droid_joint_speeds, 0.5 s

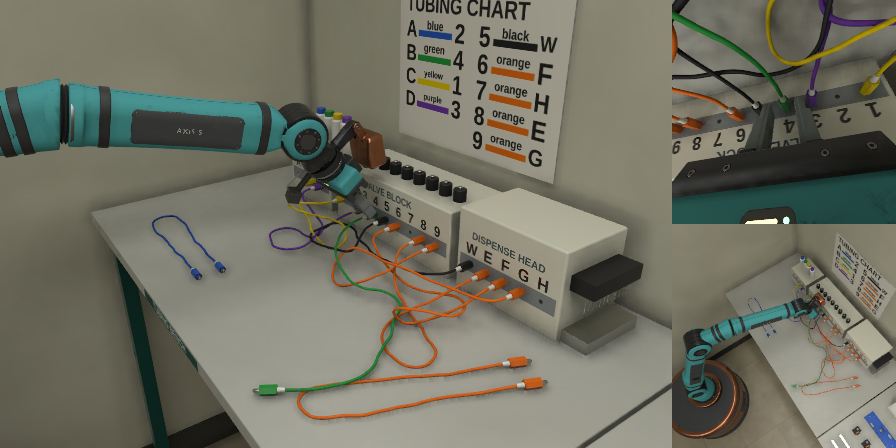R joints 19 21 81 8 41 -13, 956 -285 924, 59 -10 -80, 18 98 0, 27. Camera 196 -1045 1384, 61 68 -42, 73 -68 -3

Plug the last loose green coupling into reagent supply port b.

[0.28, -0.16, 0.10, 0.46, 0.30, -0.88, 0.75]
